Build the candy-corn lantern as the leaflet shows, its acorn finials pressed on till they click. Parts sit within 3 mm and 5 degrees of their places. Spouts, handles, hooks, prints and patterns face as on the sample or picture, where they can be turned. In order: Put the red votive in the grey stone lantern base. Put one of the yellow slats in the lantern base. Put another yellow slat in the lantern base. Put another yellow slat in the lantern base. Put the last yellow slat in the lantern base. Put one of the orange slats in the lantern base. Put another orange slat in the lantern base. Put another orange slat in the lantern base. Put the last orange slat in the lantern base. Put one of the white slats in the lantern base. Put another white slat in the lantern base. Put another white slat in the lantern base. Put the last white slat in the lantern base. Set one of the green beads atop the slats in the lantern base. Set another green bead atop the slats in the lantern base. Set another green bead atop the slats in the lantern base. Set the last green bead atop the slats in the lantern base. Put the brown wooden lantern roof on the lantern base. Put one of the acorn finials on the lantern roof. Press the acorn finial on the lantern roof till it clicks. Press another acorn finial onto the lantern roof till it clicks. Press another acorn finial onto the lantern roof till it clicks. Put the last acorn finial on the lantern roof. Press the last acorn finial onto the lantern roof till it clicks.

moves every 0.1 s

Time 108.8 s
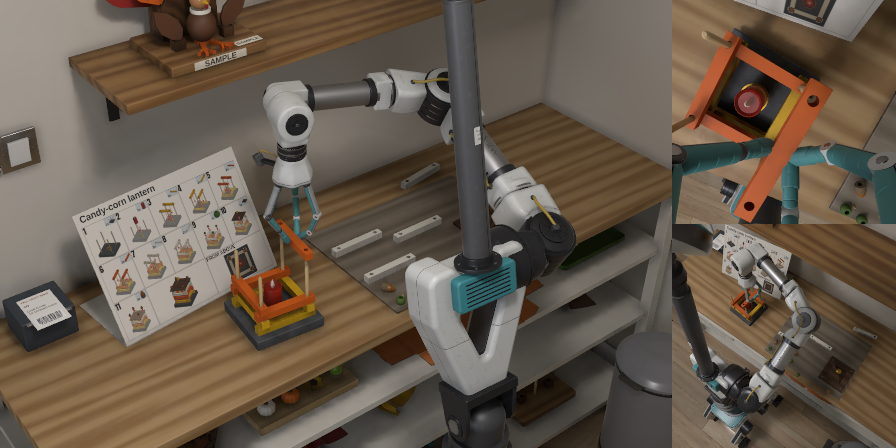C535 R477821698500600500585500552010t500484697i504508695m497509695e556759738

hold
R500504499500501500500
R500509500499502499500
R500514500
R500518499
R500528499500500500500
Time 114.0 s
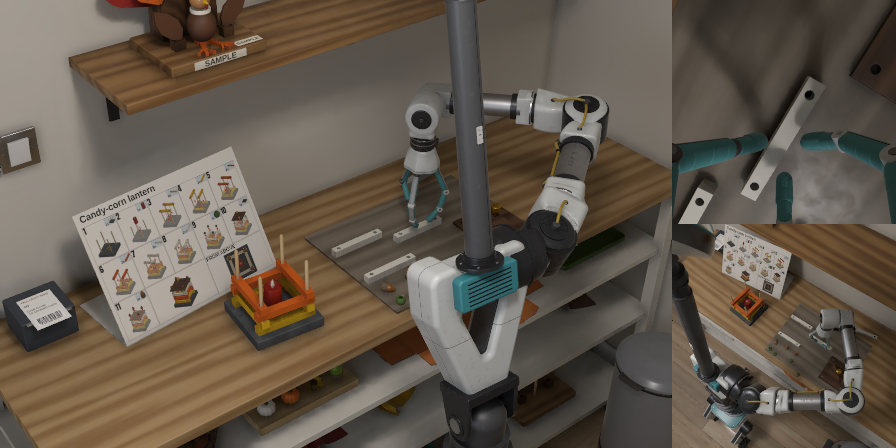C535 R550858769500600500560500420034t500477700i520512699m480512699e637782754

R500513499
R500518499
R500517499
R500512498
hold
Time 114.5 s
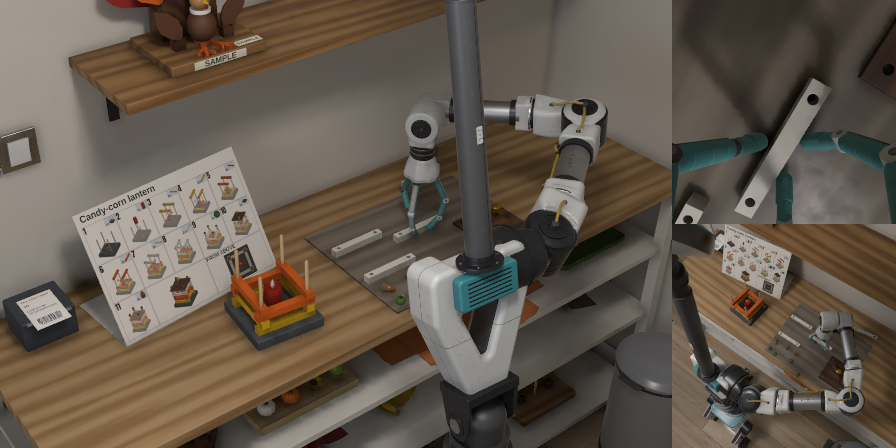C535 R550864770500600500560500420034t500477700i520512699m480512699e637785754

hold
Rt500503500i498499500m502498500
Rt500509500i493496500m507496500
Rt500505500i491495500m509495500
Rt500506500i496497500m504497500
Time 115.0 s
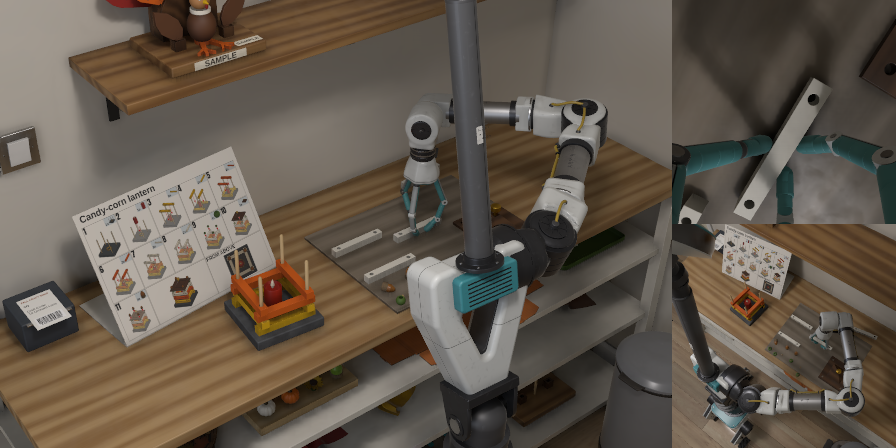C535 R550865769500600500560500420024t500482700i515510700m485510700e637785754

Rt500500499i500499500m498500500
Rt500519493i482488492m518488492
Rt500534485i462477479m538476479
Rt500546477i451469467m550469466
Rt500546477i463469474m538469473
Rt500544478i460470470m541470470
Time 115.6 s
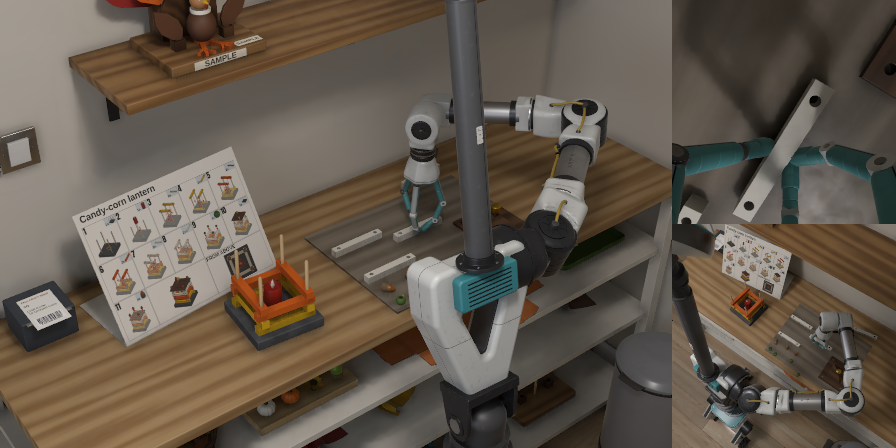C535 R550865769500600500560500420010t500485698i503509696m496509696e637785754

Rt500543479
hold
hold
R499485497
R496470493e499489498
R489454480500501500500e494481498
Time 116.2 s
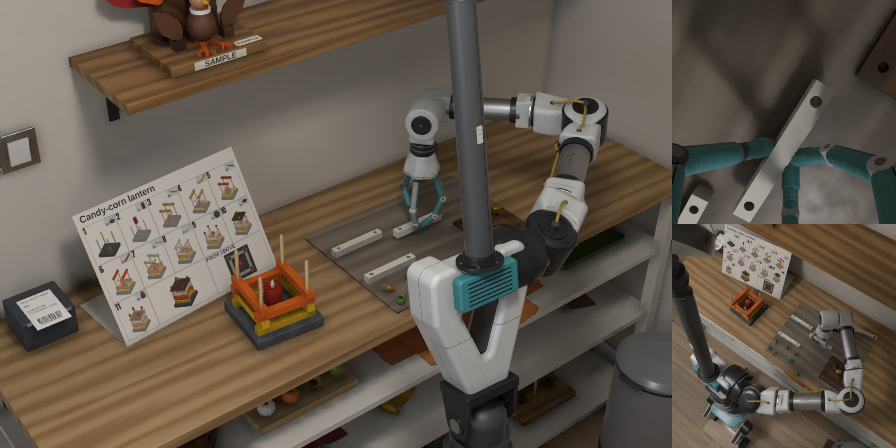C535 R549861769500600500560500420010t500485698i503509696m496509696e637784754

R481446466e487476499
R472445452500502500500e479472500
R466449443e469471501
R460455438500502500500e461469501
R455459437
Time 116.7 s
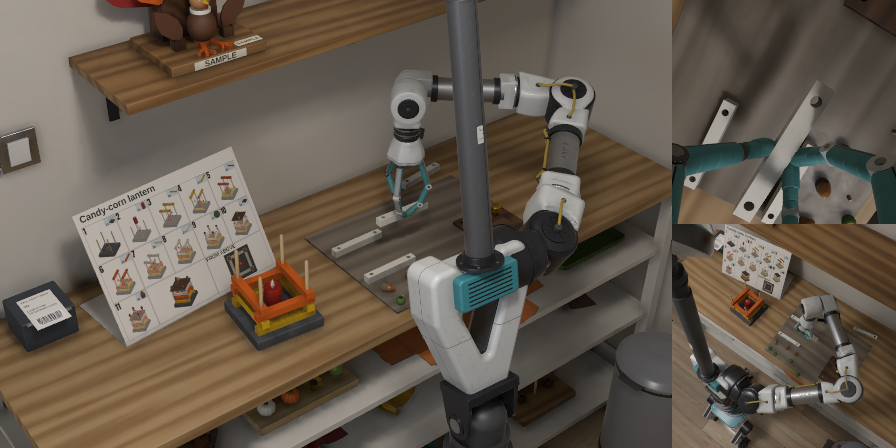C535 R539841751500600500558500418010t500485698i503509696m496509696e627772754

R451463438500502500500
R447466440
R442469443500502500500e435470492
R438472445e431472488
R433476449499502500500e429475484
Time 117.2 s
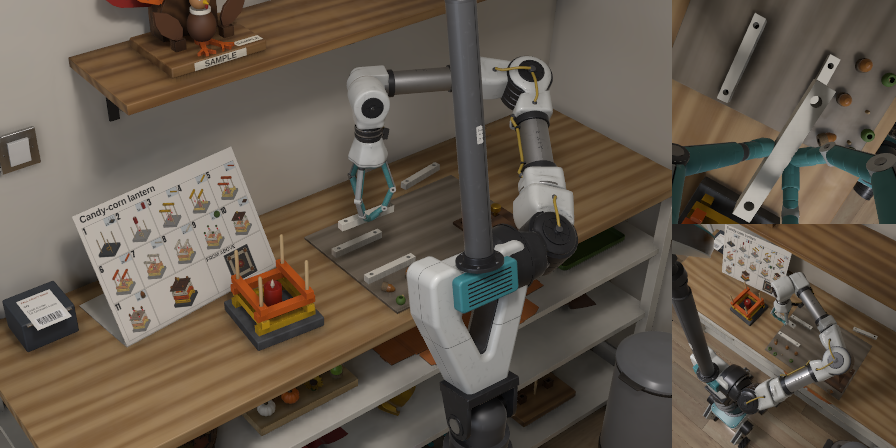C535 R514827726500600501556500417010t500485698i503509696m496509696e602758752

R430480452
R427484456500502500500
R424487459500502501500
R422490463500502501500
R421494466
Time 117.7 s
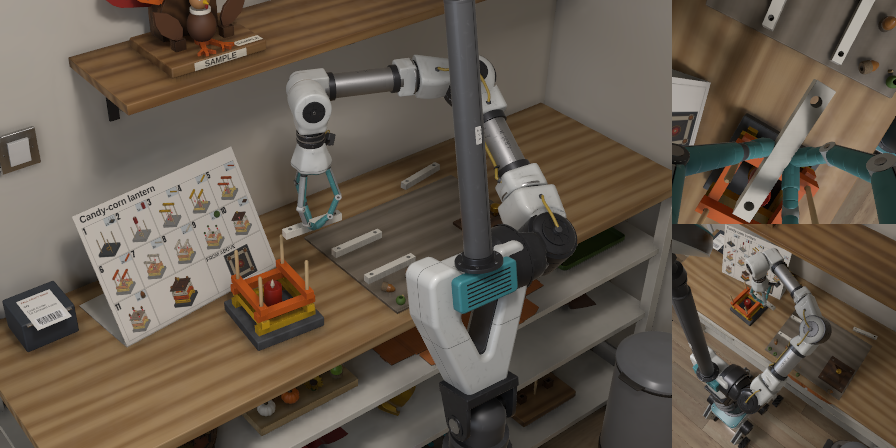C535 R484821709501600500554500416010t500485698i503509696m496509696e570752741

R425497472500501501500
R432499476500501501500
R446500482
R460501487500501501500
R477500492
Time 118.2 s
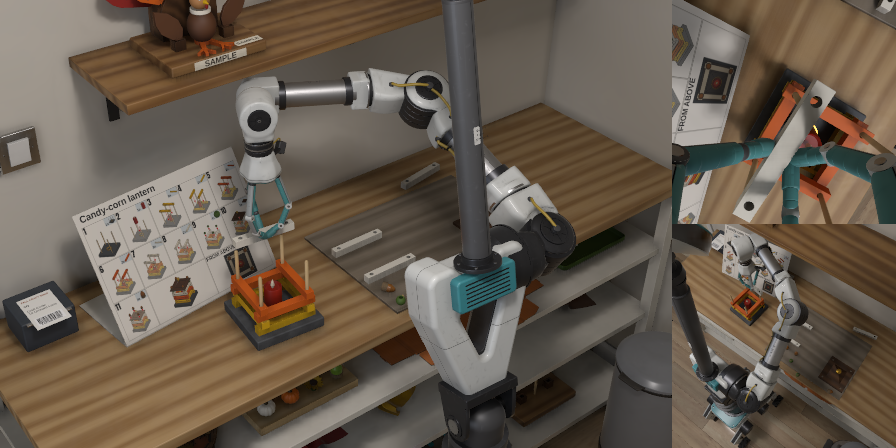C535 R460821701501600499552499415010t500485698i503509696m496509696e546755728

R489500496
hold
hold
hold
R499503499501499501500
R499507499
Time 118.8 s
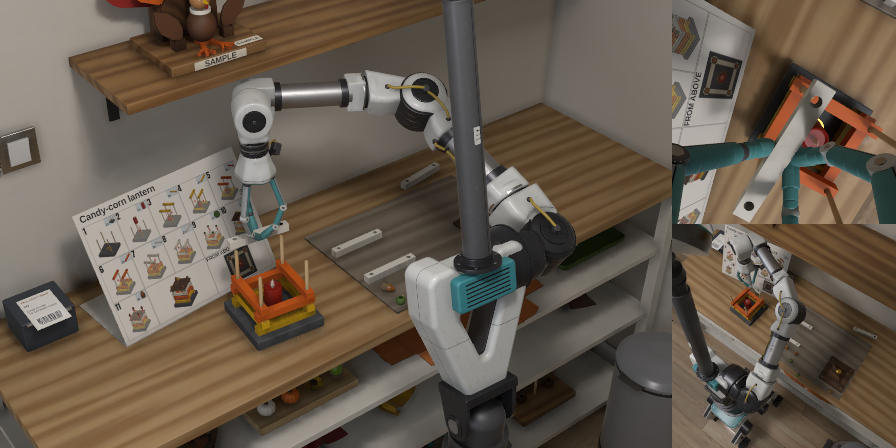C535 R458821701500600500552500415010t500485698i503509696m496509696e544756726

R499511499500499500500
R500514499500499500500e498506503
R500523499e499507504
R500532499e497512506
R500540498
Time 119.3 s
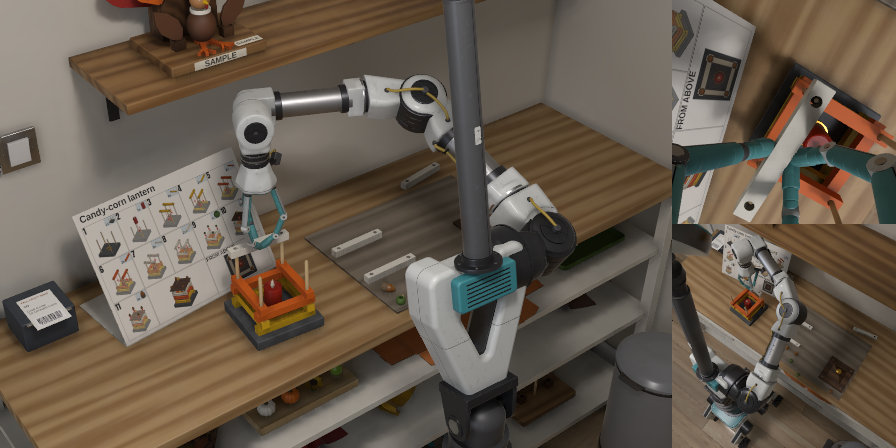C535 R458829701500600500554500416010t500485698i503509696m496509696e544758728

R499541499t500533486i469476480m532476480
R500534498t500511496i489491495m512491495
R500526498t500499500i500500501m499500500
R500515498t500499500i501501500m499501500
Rt500499500i501501500m499501500
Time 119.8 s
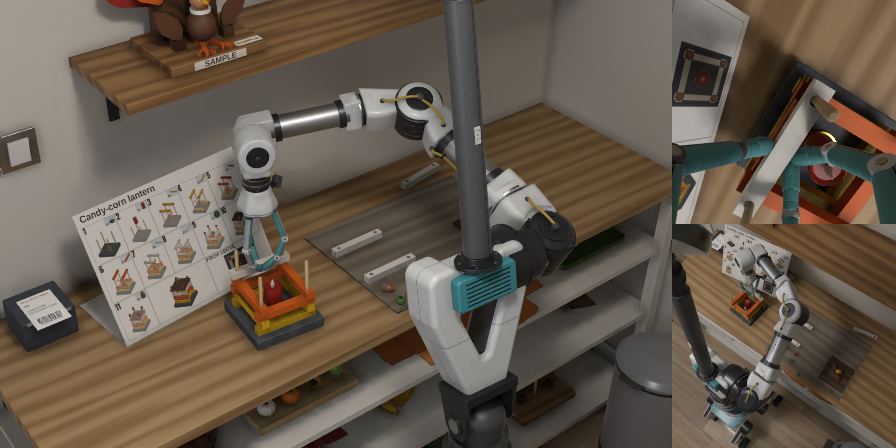C535 R458842701500600500554500416015t500482698i504511697m494511697e543763730

Rt500499499i502500499m499500499
Rt500495500i507502500m494502500
R500499498t500492501i511501502m489502502
Ri512501502m488501502
Rt500498501i508500502m492500502
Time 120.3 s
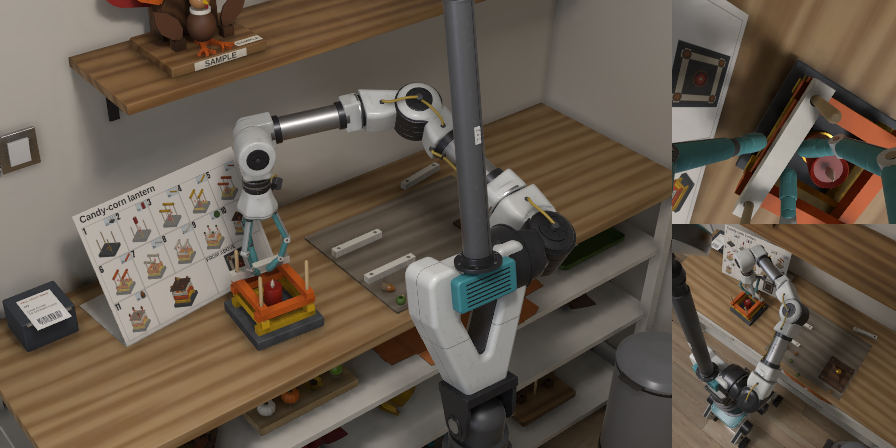C535 R458843701500600500554500416031t500475699i515512698m484513698e543764731

Rt500502501i505500501
Rm498500501
Rt500501500
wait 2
R500485499
R501470499
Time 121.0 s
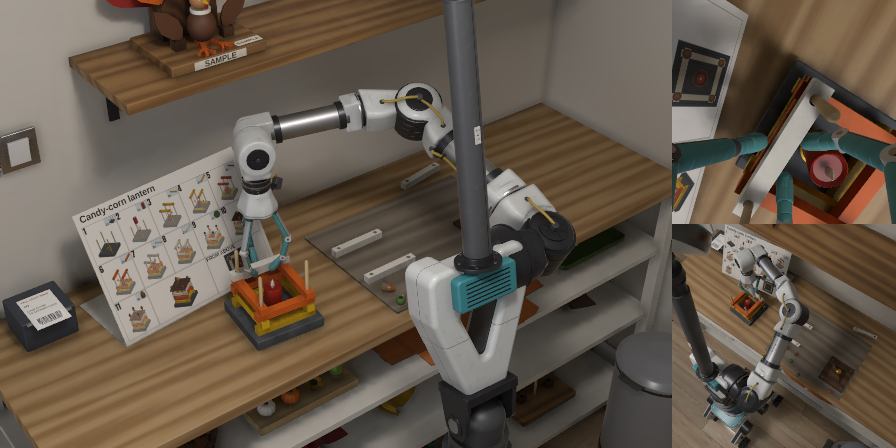C535 R458842701500600500554500416035t500476699i520512699m480512700e543763730

R503453499
R510444499
R527449500500499499500
R545460501
R564477504500498499500
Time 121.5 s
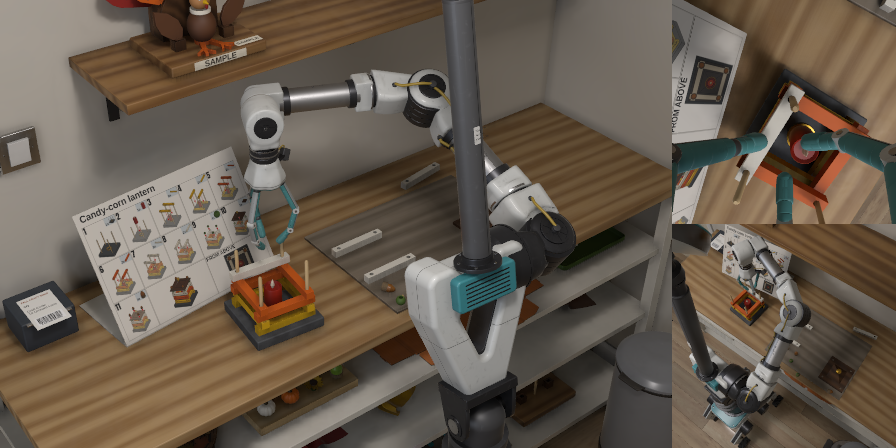C535 R465823701500600500554500416035t500476699i520512699m480512700e550754731

R575491507500498500500
R580504512500498500500e569496535
R580513517500498499500e570502533
R577521523500498499500
R574527528500498499500
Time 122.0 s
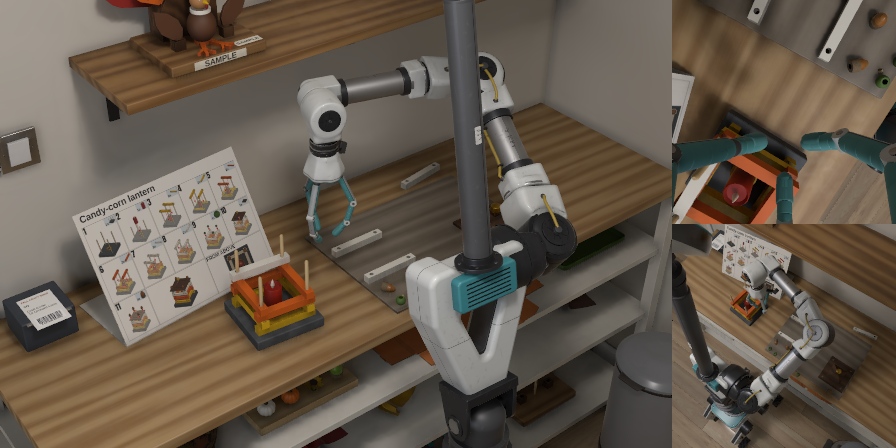C535 R496824707499600500556501417035t500476699i520512699m480512700e578752744

R569533533500498499500
R565537536500498499500
R560542538500498499500e566532519
R554546538500498499500e563533515
R544549532
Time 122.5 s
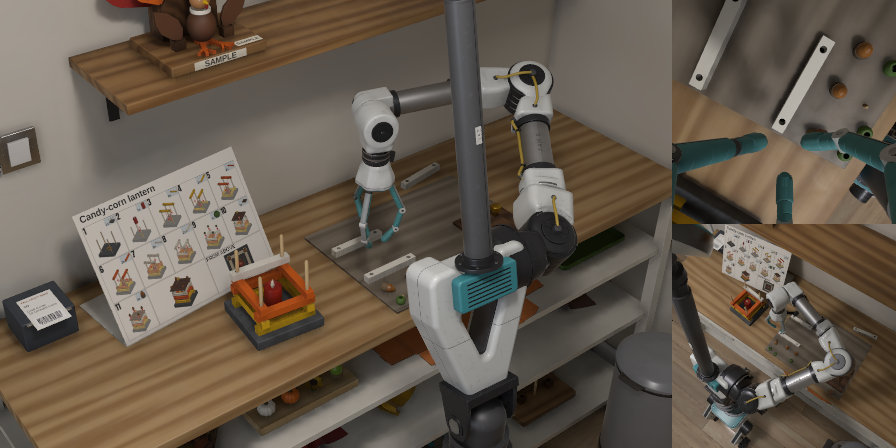C535 R522840723499600500559501419035t500476699i520512699m480512700e606763754

R533550524500498499500
R521544514
R511535507
R504521502
hold
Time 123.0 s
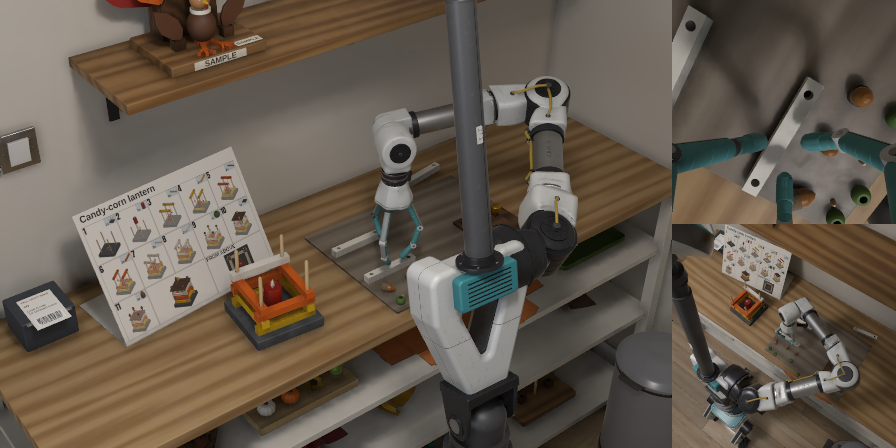C535 R531857730500600500560500420035t500476699i520512699m480512700e615773757

hold
hold
hold
R499506498
R499513498
R499519498
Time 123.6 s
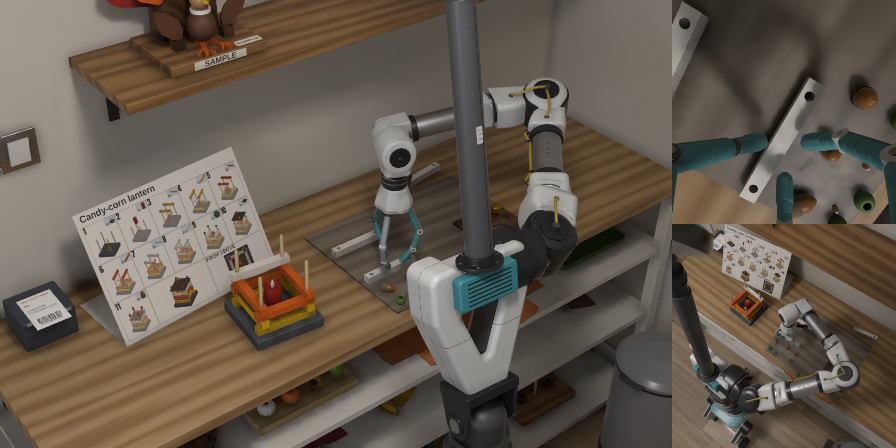C535 R531859730500600500560500420035t500476699i520512699m480512700e614774757

R500518499
R500513499
hold
hold
Rt500502500i498498500m502498500
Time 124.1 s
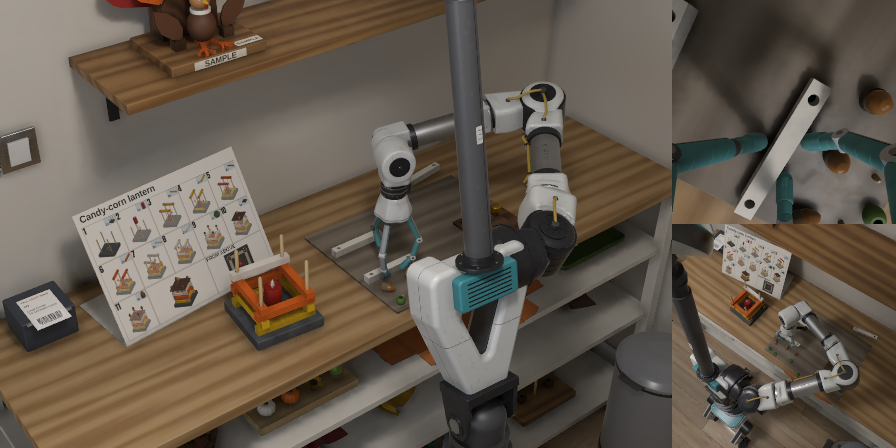C535 R531865730500600500560500420035t500476699i520512699m480512700e614777758

Rt500508500i494496500m507495500
Rt500504499i496497499m505497498
Rt500517494i479488492m522487491
Rt500532486i462477479m538477479
Rt500543479i453471470m546471471
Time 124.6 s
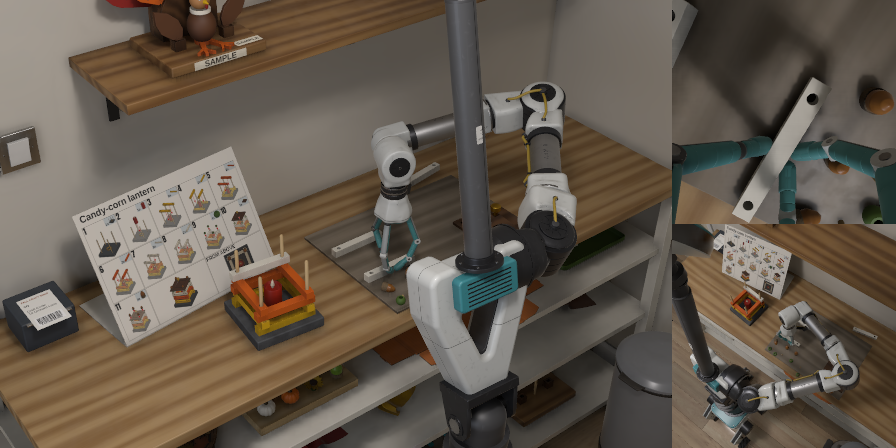C535 R531865730500600500560500420011t500483698i505508695m496508695e614777758

Ri463472475m537472475
Ri461472473m539472473
Rt500541481
hold
hold
R500484499e504492497
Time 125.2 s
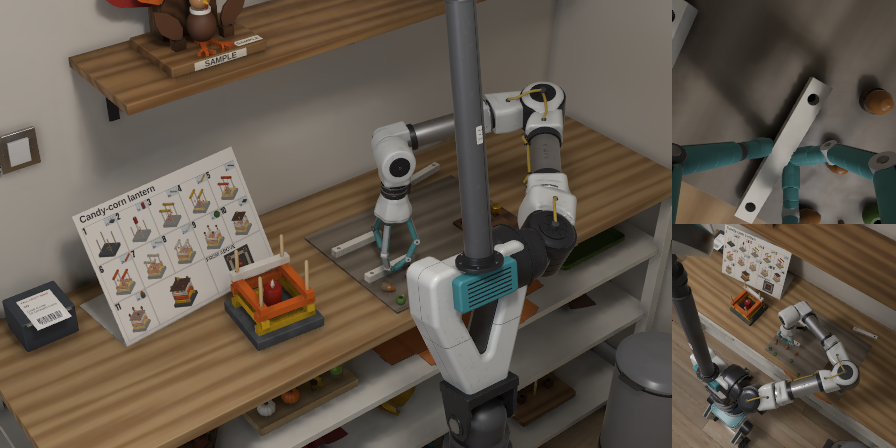C535 R531865730500600500560500420010t500484697i504509695m497509695e614777758

R498468497
R491448491500501500500
R482437483
R470434473500502499500e469464489
R460436464500502499500
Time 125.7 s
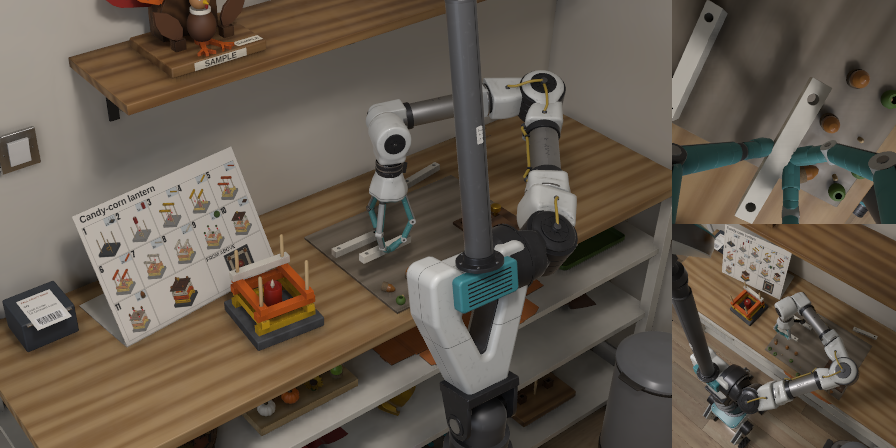C535 R528849727500600500559500419010t500484697i504509695m497509695e610767755

R453442457500503500500
R448447452
R446452450500503500500
R443456448e438469471
R442462446500502500500
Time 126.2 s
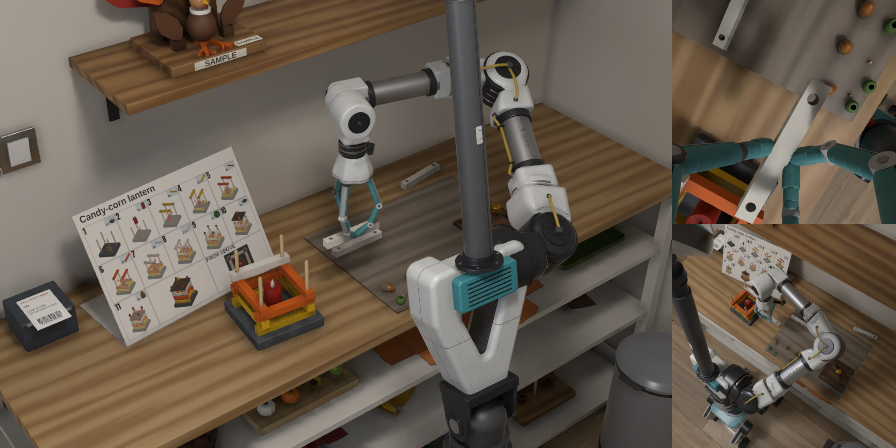C535 R506825708501600500556500417010t500484697i504509695m497509695e585752746

R440467445500502500500
R439473444500502501500
R438480444500503501500
R443493448
R451504454500502501500
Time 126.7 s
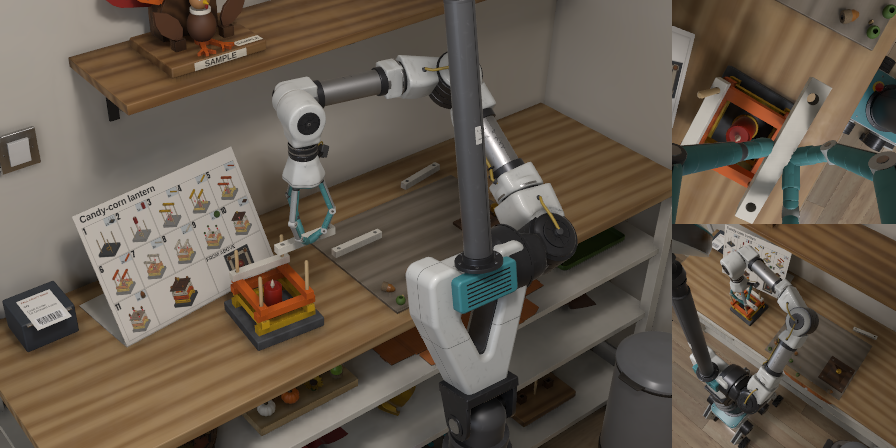C535 R482815686501600500553500415010t500484697i504509695m497509695e558745730

R465515467
R480520480500501501500
R491516491
hold
R499503498
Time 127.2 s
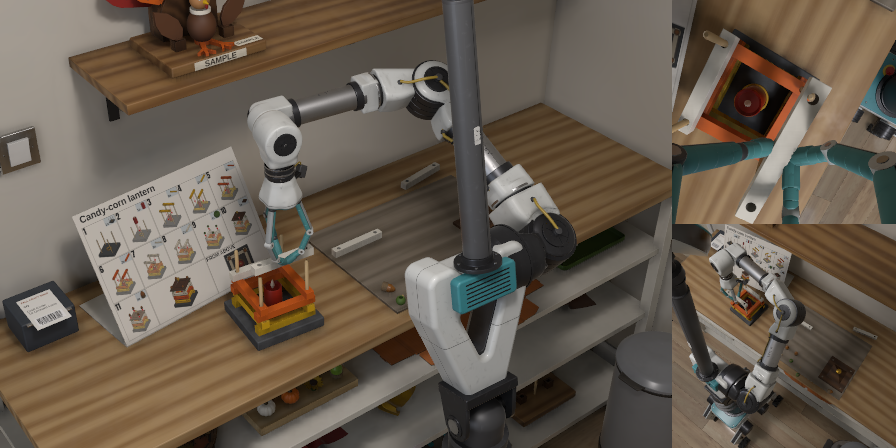C535 R472820678500600500552500415010t500484697i504509695m497509695e549748724

hold
hold
hold
R500503498500502500500
R501507498500504500500
R501510498
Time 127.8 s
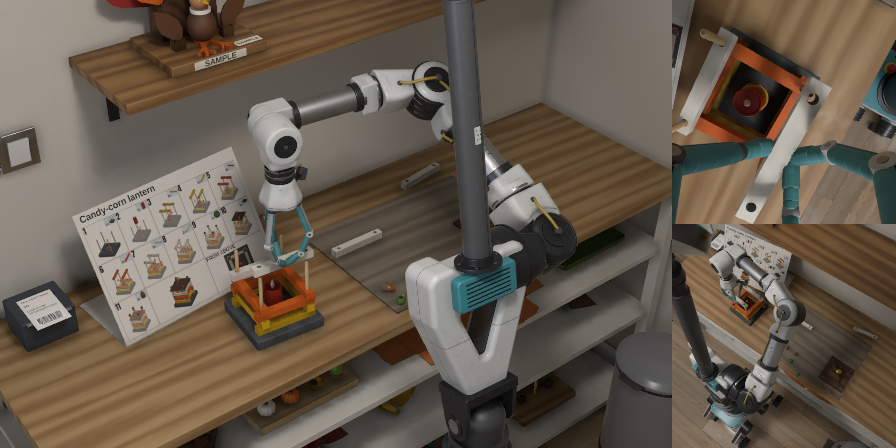C535 R472822677500600500551500414010t500484697i504509695m497509695e548748724

R500512499
R500518499
R500527499e496510505
R500537498e494512505
R500543498t500531487i470478482m530477482
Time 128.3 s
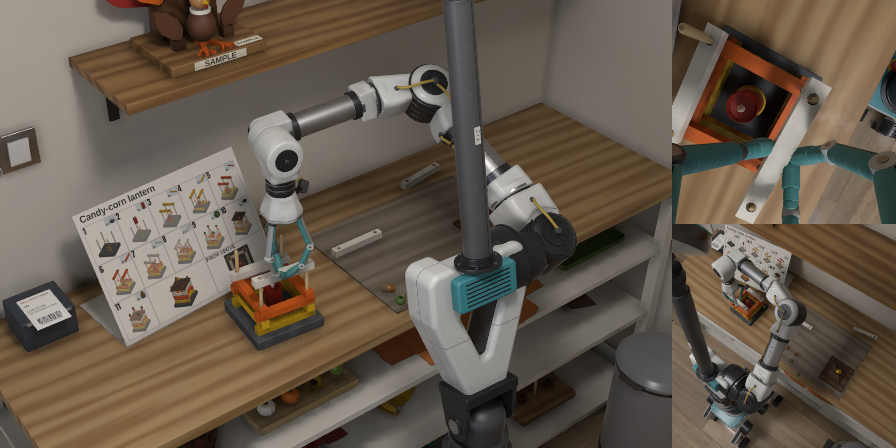C535 R472831677500600500549500413010t500484697i504509695m497509695e547751725

R500539498t500511496i489492495m511492495
R500530498t500499500i500500501m499500500
R500518499t500499500i501501500m499501500
Rt500499500i501501500m499501500
Rt500499499i502501499m499500499
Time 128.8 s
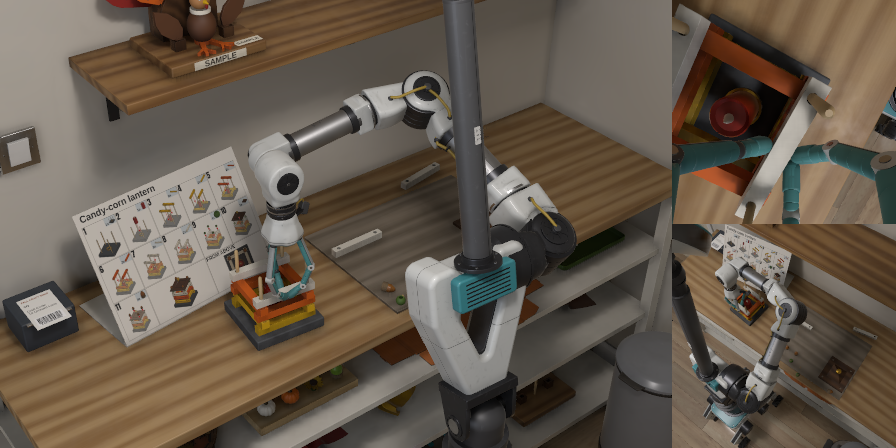C535 R473842677500600500549500413016t500481697i506510696m495511696e545755727

Rt500498500m498500500
R500499498t500498500
Ri501500500
Rt500501500
Rt500501501i506501502m493502502
Rt500499502i509501503m490502503
Rt500498501m492501502
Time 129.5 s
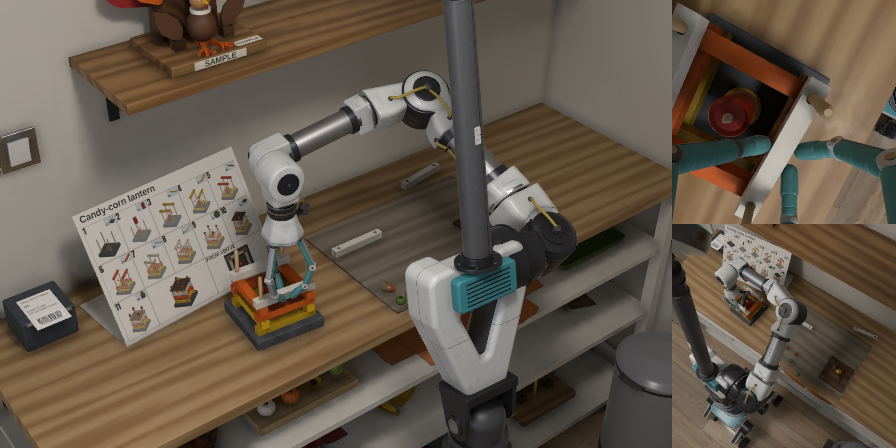C535 R473842677500600500549500413021t500480698i511511696m490511697e545755727

Ri505501501m495500501
Rt500498500i504500501m496500501
R500492499m496500501
R500479499i503500501
R500461499t500499501
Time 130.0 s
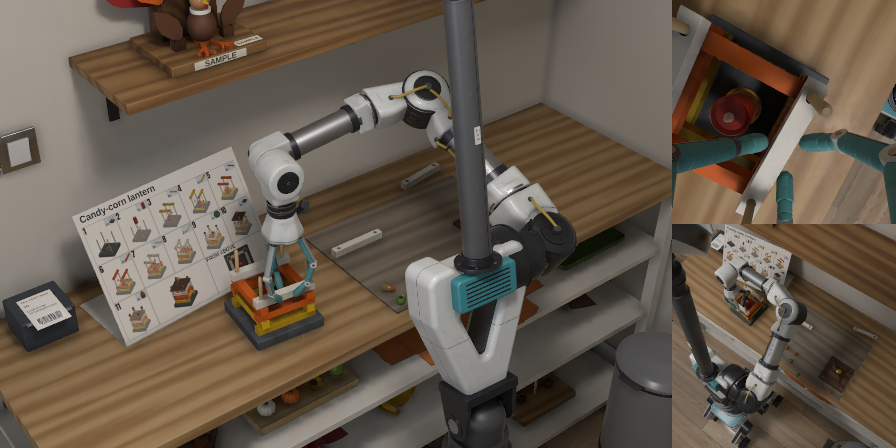C535 R473840677500600500549500413033t500477699i519512699m481512699e546754727

R500445498
R502440503m499500500
R506446510500499500500
R514464525500498500500
R522485542
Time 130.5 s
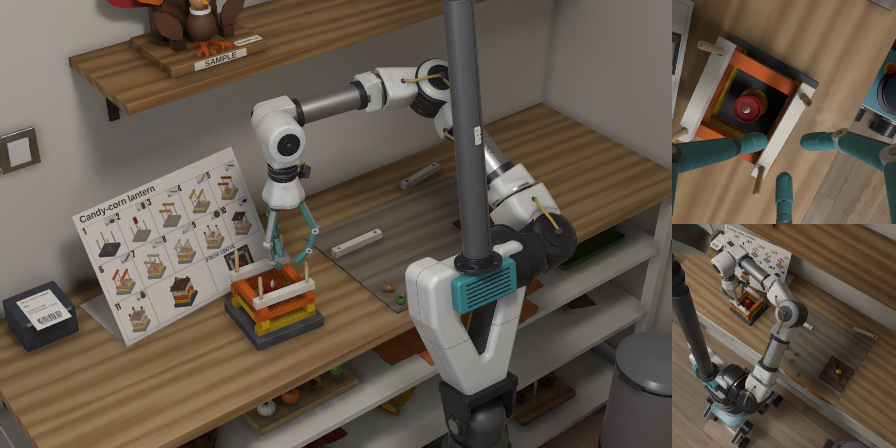C535 R474820680500600500550500413034t500476700i520512699m480512699e551747726

R529505555500498499500
R533519563500497499500
R535527566
R536530567501497500500e548522538
R536531568501497500500e549522534
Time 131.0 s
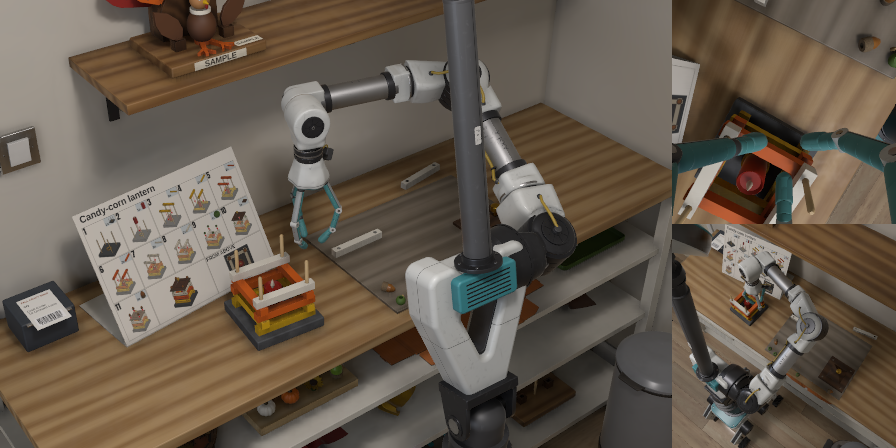C535 R485825703500600500553500415035t500476700i520512699m480512699e569753741

R535530567501497500500
R536530567500497499500
R536531567500497499500
R536532567
R535532567501497500500
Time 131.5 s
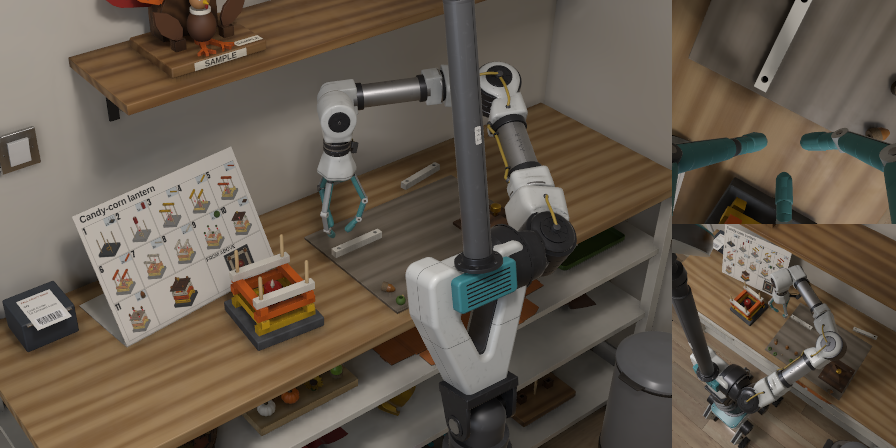C535 R500838731500600499556500417035t500476700i520512699m480512699e588763753

R532534561501497500500e539527515
R527537551e530523511
R520537537501498500500e521522509
R512533522e512520507
R506524510e505515505
